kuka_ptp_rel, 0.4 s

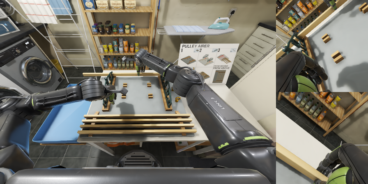R joints 82 -2 -84 38 56 -61 45, 690 -3 75, -4 -1 -100, 100 2 -4, 9, tips 15 35 124, 21 59 125, 4 59 125, -13 58 121, -28 56 110. L joints 66 47 -71 134 44 -96 79, 406 142 107, -4 0 -100, -100 -1 4, 18, tips 15 -30 125, 21 -63 125, 4 -63 125, -13 -64 121, -27 -66 109. Torso joints 401. Base. Head 0 50. Camera 101 2 545, 64 0 -77, 0 -100 0

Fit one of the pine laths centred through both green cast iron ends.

R: PTP_REL {A1 -0.11, A2 1.70, A3 0.17, A4 2.00, A5 -0.19, A6 -0.31, A7 0.17}
R: GRIP(0.0)
L: PTP_REL {A1 -0.02, A2 0.07, A3 0.01, A4 0.02, A5 0.01, A6 0.05, A7 -0.02}
L: GRIP(18.4)
